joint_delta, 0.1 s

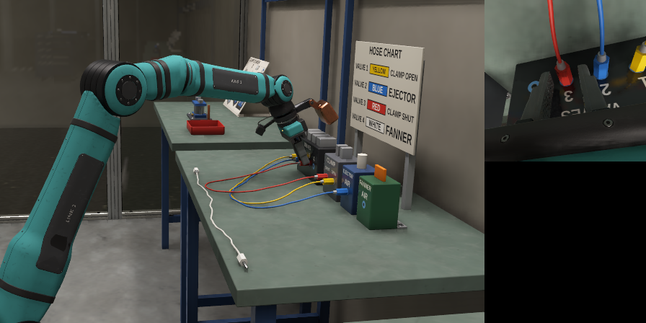R joints -53 23 76 -16 61 39, 651 685 63, 40 13 -91, -32 95 0, 32. Camera 680 -1098 463, -12 97 -23, 99 12 3

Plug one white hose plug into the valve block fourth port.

R500484503523499436503
